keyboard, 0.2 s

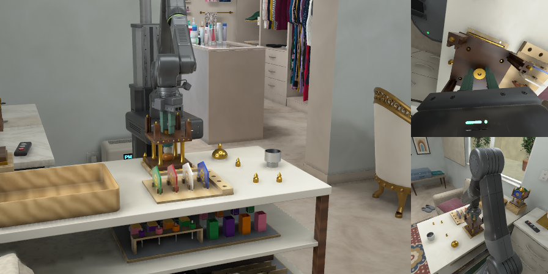R -131 426 1759, 0 100 0, 72 0 -69, 26. Base. Camera 564, 0 25 97, 100 0 0

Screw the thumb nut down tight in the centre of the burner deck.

> e25 x26
